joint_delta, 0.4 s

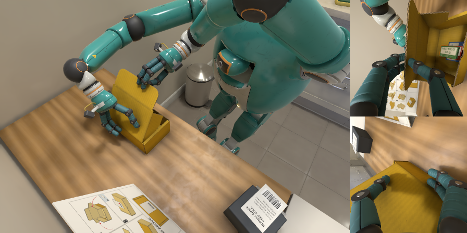R joints 90 42 -55 61 -67 84 -98, 575 -49 103, -23 59 -77, 60 -54 -59, 80, tips 0 -49 146, 12 48 146, -12 48 146. L joints 149 18 -107 118 -121 87 -33, 467 -80 229, 90 1 -43, -42 -14 -90, 0, tips 0 6 144, 12 -8 147, -12 -7 146. Torso joints 429. Base. Camera 639 346 655, -34 -49 -80, -83 56 1

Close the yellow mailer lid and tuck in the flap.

R500499500499500501499501t500500500i500499500m500500500 L490323403474428672620500t500476486i500525486m500521489 B500500500
